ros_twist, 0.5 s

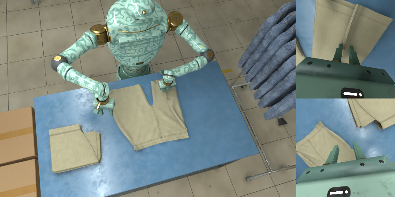R 540 -306 239, 26 -1 -97, -33 -94 -8, 44. L 380 132 24, 0 0 -100, 0 100 0, 20. Base. Camera 1048 -275 1497, -39 16 -91, 27 96 6

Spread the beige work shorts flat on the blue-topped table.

right_twist: {linear: {x: 0.000, y: 0.000, z: 0.000}, angular: {x: 0.00, y: 0.00, z: 0.00}}
right_gripper: {position: 0.044}
left_twist: {linear: {x: 0.000, y: -0.011, z: 0.000}, angular: {x: 0.00, y: 0.00, z: 0.00}}
left_gripper: {position: 0.000}
cmd_vel: {linear: {x: 0.000, y: 0.000}, angular: {z: 0.000}}
